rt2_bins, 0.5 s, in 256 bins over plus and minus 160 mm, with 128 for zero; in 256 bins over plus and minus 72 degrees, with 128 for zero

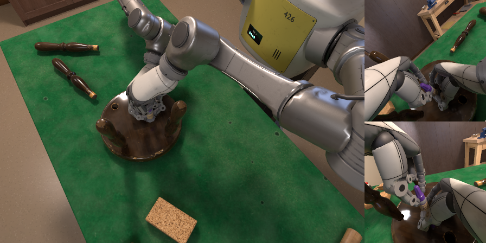R 571 16 40, 13 76 -64, 99 -17 0, 7, tips 17 35 121, 19 68 124, 7 48 68, -11 46 60. L 571 14 94, 0 0 -100, -99 17 0, 10, tips 16 -34 133, 16 -72 135, 7 -48 68, -12 -47 60. Camera 698 327 640, -29 -37 -88, -83 56 4

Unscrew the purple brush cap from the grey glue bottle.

0 128 128 128 128 128 128 255 129 128 128 128 128 128 128 128 128 128 128 128 127 127 128 128 128 128 230 128 129 129 128 130 128 127 129 135 128 131 137
